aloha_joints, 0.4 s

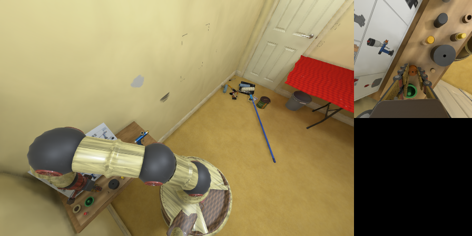R joints -37 36 22 94 0 27 100, 494 353 43, 1 0 -100, -89 -46 -1, 23. Torso joints 273. Base. Camera 24 139 956, 37 -47 -80, -78 -62 1
[-0.651, 0.629, 0.380, 1.642, -0.007, 0.477, 1.746, 0.18, 0.273, 0.000, 0.000, 0.000]

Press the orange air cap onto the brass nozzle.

[-0.651, 0.612, 0.373, 1.647, -0.007, 0.498, 1.746, 0.12, 0.273, 0.000, 0.000, 0.000]
